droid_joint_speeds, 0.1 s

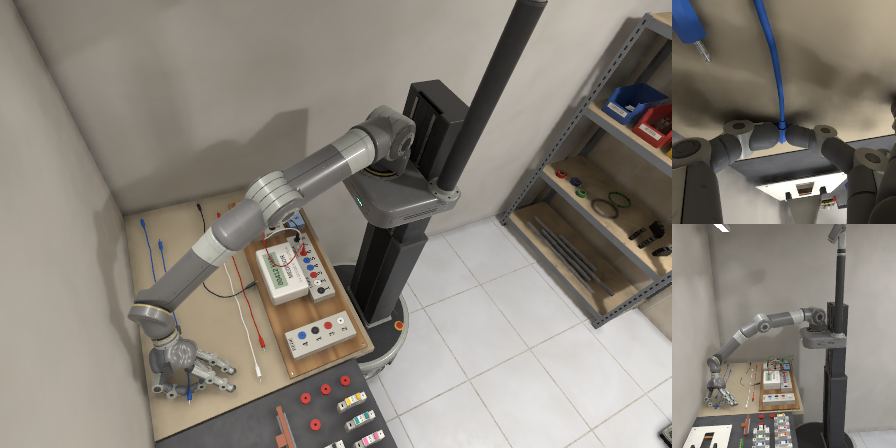R joints -22 86 -18 49 42 65 155, 725 304 868, -6 48 -87, -98 16 15, 5, tips 0 -17 158, 30 111 167, 0 11 160, -30 112 167. Torso joints 969. Base. Camera 590 678 1952, -34 -55 -76, -91 40 11

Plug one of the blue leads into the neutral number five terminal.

[0.00, 0.00, 0.00, -0.01, 0.00, 0.00, 0.00, 1.00, 0.000, 0.000, 0.000, 0.000, -0.026, 0.018, 0.000, 0.000, 0.000, 0.000, 0.000, 0.000, 0.000, 0.000, 0.000, 0.00]
